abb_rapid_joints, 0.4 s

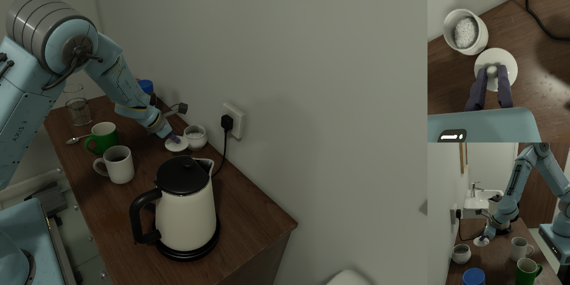R joints 4 37 32 116 -109 40 -73, 594 134 105, 58 -11 -81, -19 -98 0, 18. Torso joints 513. Camera 269 -490 651, 47 62 -63, 81 -59 3
MoveAbsJ [3.6,37.4,31.5,116.4,-109.0,40.2,-73.2], vmax, fine, tool0;
g_MoveTo 18.1;
Set_torso [512.5];

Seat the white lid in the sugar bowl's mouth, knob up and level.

MoveAbsJ [0.1,40.1,31.1,106.0,-97.5,46.8,-83.0], vmax, fine, tool0;
g_MoveTo 0.8;
